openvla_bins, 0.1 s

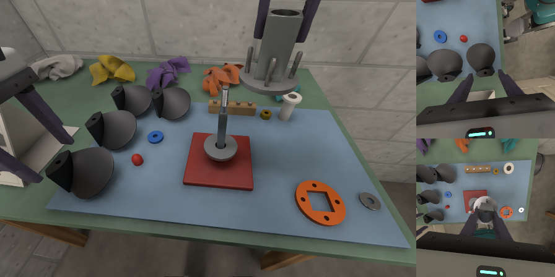R 93 -141 215, 0 67 74, 96 21 -20, 40. L -292 32 311, 0 68 74, -10 73 -67, 74. Base. Head 0 48. Camera 354, 0 -67 -74

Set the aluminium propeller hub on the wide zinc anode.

114 125 121 129 121 121 1 128 128 128 128 128 128 148 128 128 128 128 128
